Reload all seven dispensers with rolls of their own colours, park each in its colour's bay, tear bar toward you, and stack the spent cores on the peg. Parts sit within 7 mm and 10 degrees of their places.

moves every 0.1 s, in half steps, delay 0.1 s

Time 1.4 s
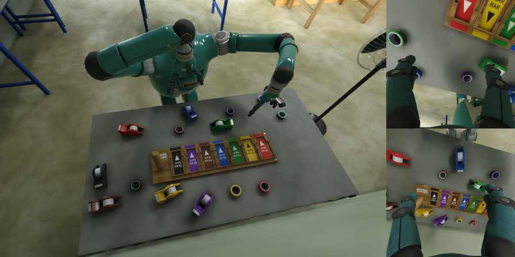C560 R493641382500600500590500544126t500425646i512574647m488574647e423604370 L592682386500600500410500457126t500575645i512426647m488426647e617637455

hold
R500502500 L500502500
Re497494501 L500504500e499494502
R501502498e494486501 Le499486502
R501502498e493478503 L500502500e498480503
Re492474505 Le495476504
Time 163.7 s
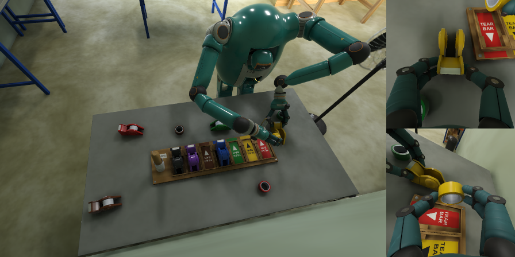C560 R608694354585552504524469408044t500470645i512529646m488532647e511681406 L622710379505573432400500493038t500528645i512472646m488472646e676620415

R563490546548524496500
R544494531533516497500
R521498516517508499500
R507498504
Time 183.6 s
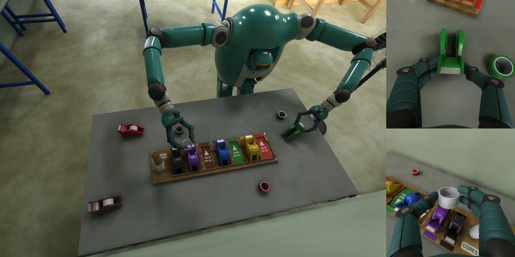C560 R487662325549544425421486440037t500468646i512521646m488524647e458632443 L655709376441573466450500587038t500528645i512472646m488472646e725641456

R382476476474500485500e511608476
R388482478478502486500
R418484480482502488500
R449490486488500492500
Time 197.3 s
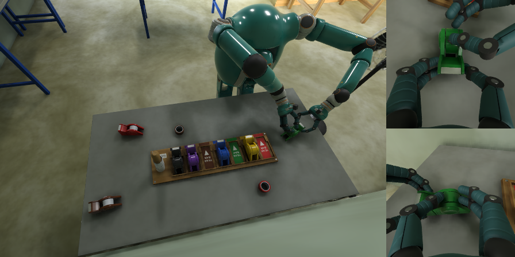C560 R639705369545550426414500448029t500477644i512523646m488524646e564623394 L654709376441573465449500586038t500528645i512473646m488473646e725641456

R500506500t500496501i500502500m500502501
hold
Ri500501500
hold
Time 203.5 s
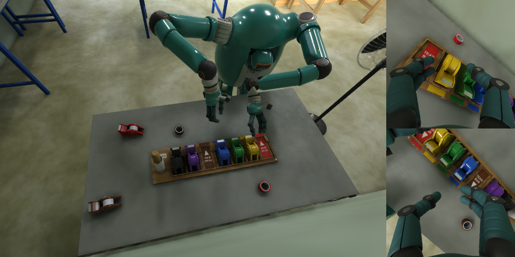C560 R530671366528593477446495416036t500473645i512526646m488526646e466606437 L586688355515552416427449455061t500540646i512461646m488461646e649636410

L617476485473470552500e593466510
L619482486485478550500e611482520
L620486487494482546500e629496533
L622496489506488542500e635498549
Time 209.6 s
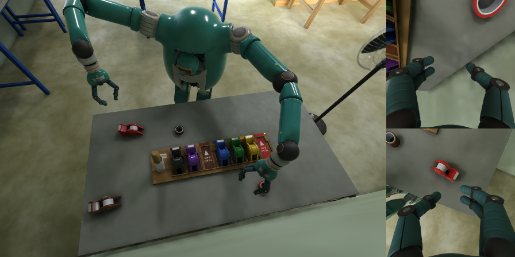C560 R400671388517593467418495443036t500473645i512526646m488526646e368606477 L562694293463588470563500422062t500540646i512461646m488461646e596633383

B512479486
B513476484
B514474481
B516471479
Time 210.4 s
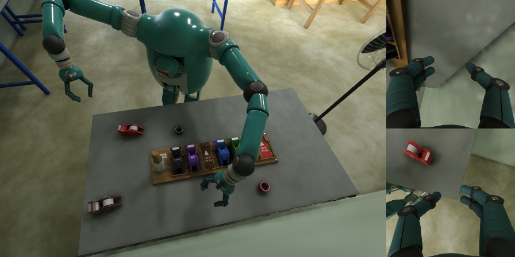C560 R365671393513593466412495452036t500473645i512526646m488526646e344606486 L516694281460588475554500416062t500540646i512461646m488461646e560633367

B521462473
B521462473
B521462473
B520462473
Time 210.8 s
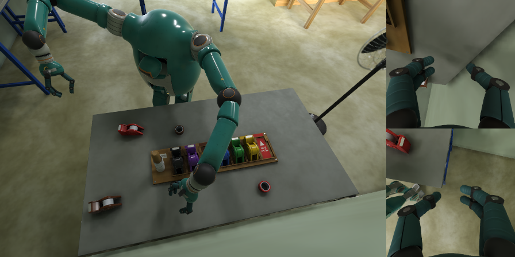C560 R341671400511593465409495460036t500473645i512526646m488526646e327606494 L482694275458588478547500412062t500540646i512461646m488461646e532633358

B520462474
B520464475
B519466476
B517468477
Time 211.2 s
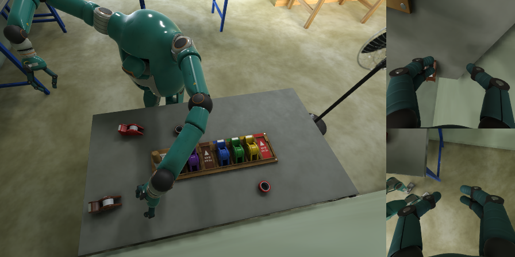C560 R314671410507593464405495468036t500473645i512526646m488526646e307606506 L443694273457588482539500408062t500540646i512461646m488461646e498633350

L502500501 B516470479
B515473481
B513476483
B512479485
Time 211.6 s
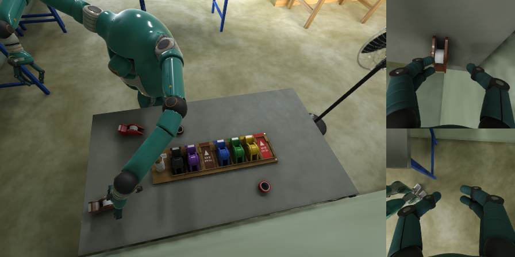C560 R296671418505593463404495474036t500473645i512526646m488526646e296606514 L417694273456588484533500406062t500540646i512461646m488461646e477633347

B510483488
B507487491
B505491494
B503495496
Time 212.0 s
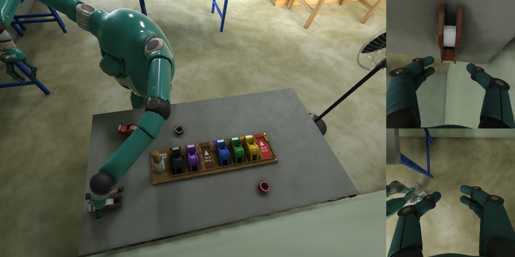C560 R286671423504593463403495477036t500473645i512526646m488526646e290606518 L402694274455588486530500404062t500540646i512461646m488461646e467633345

hold
hold
hold
hold
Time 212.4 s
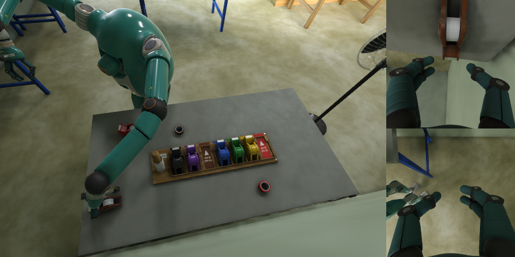C560 R286671423504593463403495478036t500473645i512526646m488526646e290606518 L401694274455588486529500404062t500540646i512461646m488461646e466633345

hold
L496518500
L492538497
L487552494
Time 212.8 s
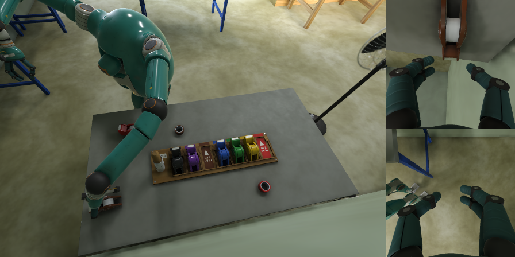C560 R286671423504593463403495478036t500473645i512526646m488526646e290606518 L400696274455588486529500404062t500540646i512461646m488461646e464635345

L483554494t500496500i500504500m500504500
L482548495t500488500i500512500m500512500
L484536495t500488500i500512500m500512500
L491520496t500488500i500512500m500512500
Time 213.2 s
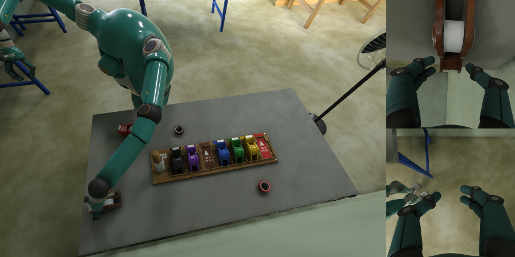C560 R286671423504593463403495478036t500473645i512526646m488526646e290606518 L396707273455588486529500404049t500533646i512467647m488467647e457642345

Lt500496499i500503500m500503500
Lt500488496i500508498m500508498
Lt500479492i500515496m500515496
Lt500475490i500518494m500518494
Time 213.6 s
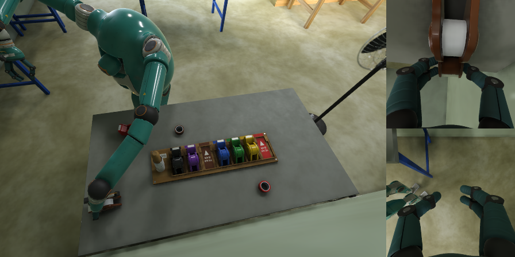C560 R286671423504593463403495478036t500473645i512526646m488526646e290606518 L396709273455588486529500404040t500529646i512471647m488471647e456643346

Lt500475491i500520494m500520494
hold
L500492500
L501474498501498498500
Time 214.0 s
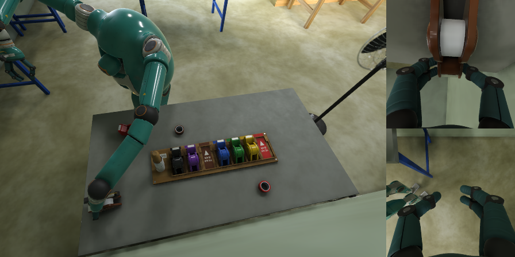C560 R286671423504593463403495478036t500473645i512526646m488526646e290606518 L396709273455588486529500404038t500527645i512472646m488472646e456643346

L505456496502490497500
L512448493504474493500
L517448489507456493500
L521450485508440491500
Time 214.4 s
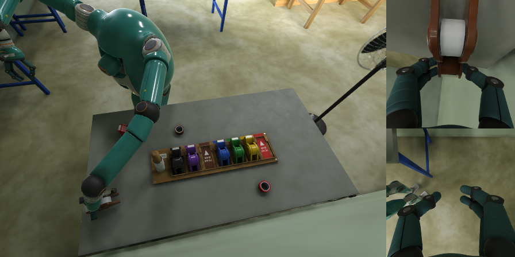C560 R286671423504593463403495478036t500473645i512526646m488526646e290606518 L398698271462590481547502412038t500527645i512472646m488472646e459635345

L526452481507430490500
L526452481503426492500
L526454481499426494500
L526454481495426497500
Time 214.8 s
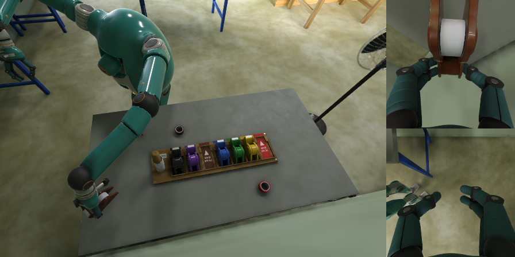C560 R286671423504593463403495478036t500473645i512526646m488526646e290606518 L403689267479593470582500443038t500527645i512472646m488472646e459627345

L526456481493426500500
L525456483489428502500
L523460484486436503500
L515472488489454502500
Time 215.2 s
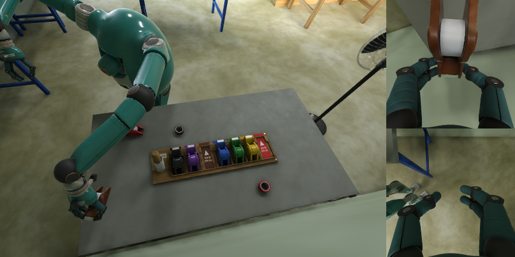C560 R286671423504593463403495478036t500473645i512526646m488526646e290606518 L410678263501590456600498498038t500527645i512472646m488472646e456617347

L510482492493472503500
L505492496496486502500
hold
L500500500
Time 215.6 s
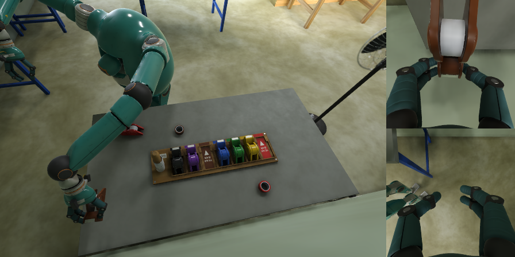C560 R286671423504593463403495478036t500473645i512526646m488526646e290606518 L412676262506588453599500512038t500527645i512472646m488472646e454616347

hold
B500501502
B499502509
B498504519
B497506531
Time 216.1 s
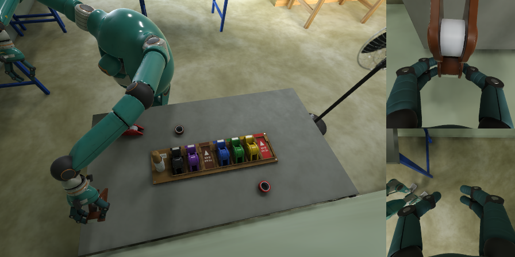C560 R287671421504593463403495476036t500473645i512526646m488526646e290606517 L416676261506588453599500514038t500527645i512472646m488472646e456616347

B497509542
B496511552
B495512560
B494514567
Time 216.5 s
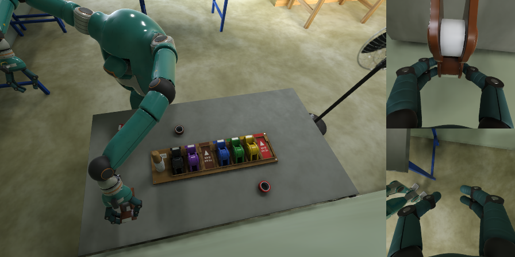C560 R301671400510593465408495461036t500473645i512526646m488526646e288606494 L454676263514588455596500529038t500527645i512472646m488472646e481616355

B493515572
B493515575
B493516577
B493516577
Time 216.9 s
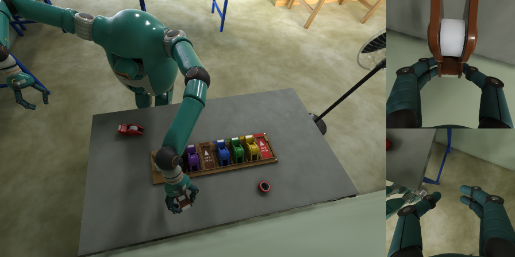C560 R327671375518593468419495441036t500473645i512526646m488526646e293606463 L507676276524588459587500550038t500527645i512472646m488472646e512616372

B493515575
B493514571
B494514567
B495512560
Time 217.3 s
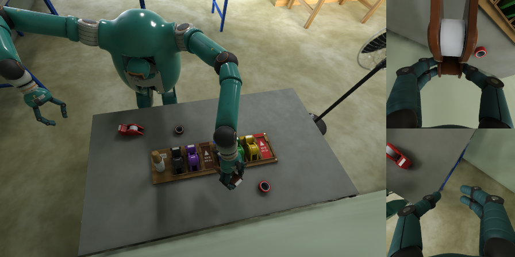C560 R356671356524593473434495425036t500473645i512526646m488526646e304606436 L554676300532588465573500568038t500527645i512472646m488472646e538616394

B495510551
B496509541
B497507531
B499504519
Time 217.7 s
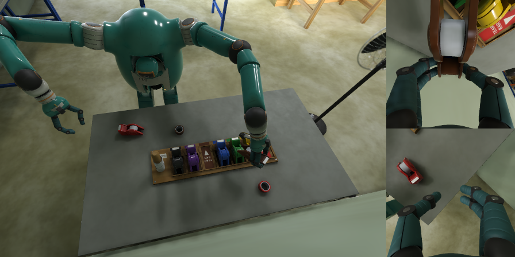C560 R374671349527593476444495417036t500473645i512526646m488526646e312606423 L577676318536588469565500576038t500527645i512472646m488472646e549616408

B500501508
hold
hold
hold
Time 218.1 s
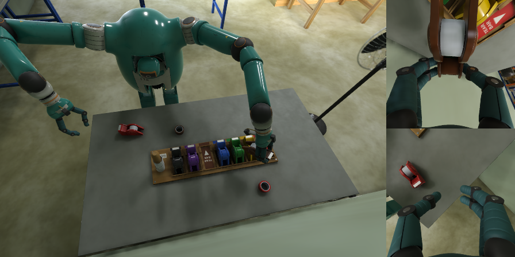C560 R377671348528593477446495416036t500473645i512526646m488526646e314606419 L581676321537588470563500578038t500527645i512472646m488472646e552616412

hold
hold
hold
hold
L495498516502512501500
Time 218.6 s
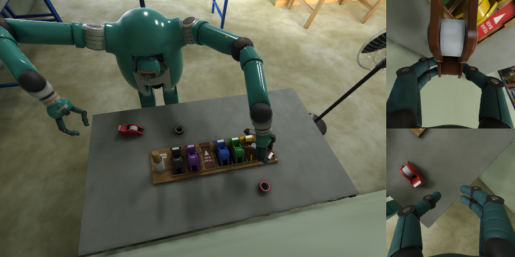C560 R378671348528593476446495416036t500473645i512526646m488526646e314606419 L581676321537588470563500578038t500527645i512472646m488472646e552616412

L490496534503526502500
L484492558502544504500
L474492576501560503500
L471492586502568501500
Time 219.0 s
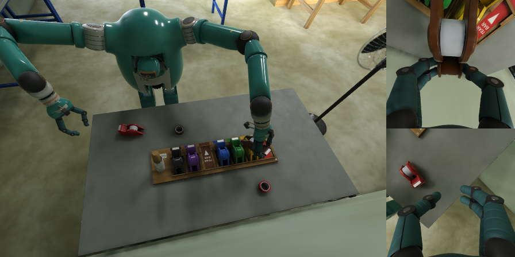C560 R378671348528593476446495416036t500473645i512526646m488526646e314606419 L578675330527589464580500560038t500527645i512472646m488472646e564611428

L468494589502572501500
L468496589502574501500
L468500589501574503500
L468514589501574503500
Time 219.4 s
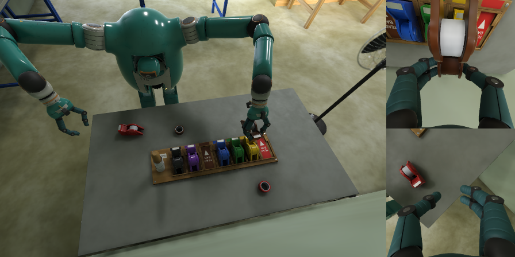C560 R378671348528593476446495416036t500473645i512526646m488526646e314606419 L571674346509589455598499517038t500527645i512472646m488472646e573610446

L469532587502574501500t500477492i500521493m500521493
L472558584502570501500
L473580578502566501500
L474592574502562501500
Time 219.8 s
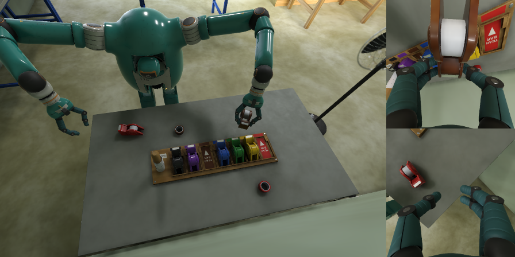C560 R378671348528593476446495416036t500473645i512526646m488526646e314606419 L563683368481589459591500458038t500528645i512472646m488472646e578613465

L477594569499558502500
L482584553499544502500
L489570536499530502500t500482495i500515496m500515496e504514491
L492556519499518502500t500494499i500505499m500505499e503510485
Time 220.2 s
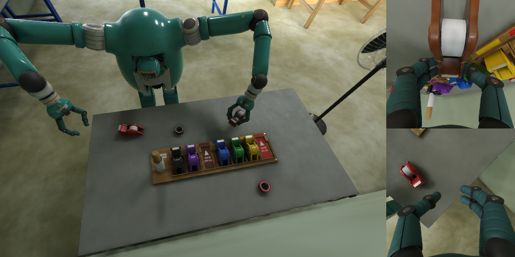C560 R378671348528593476446495416036t500473645i512526646m488526646e314606419 L558702381466589468569500428038t500528645i512472646m488472646e579617465

L497542508t500501500i500499500m500499500e501508484
L501524503500502500500t500502500i500498500m500498500
L501504498t500503500i500497500m500497500
Lt500504500i500496500m500496500
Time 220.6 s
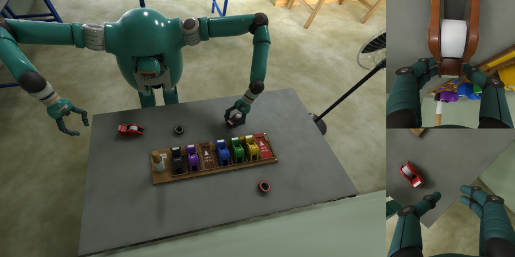C560 R378671348528593476446495416036t500473645i512526646m488526646e314606419 L557709382464588469565500424042t500530646i512470646m488470646e579618463

Lt500506500i500495500m500495500
Lt500504500
hold
L498500499502500497500t500501500
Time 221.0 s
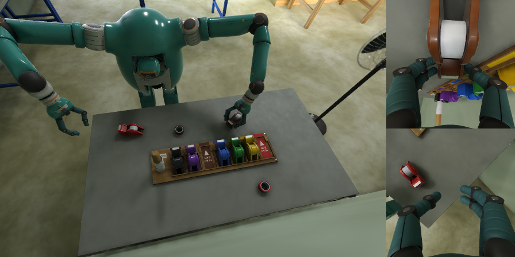C560 R378671348528593476446495416036t500473645i512526646m488526646e314606419 L558709382464588469565500424052t500535646i512466646m488466646e579618463

L497498498509500489500
L494498498520502477500
L493498496530502465500
L493498493539500454500
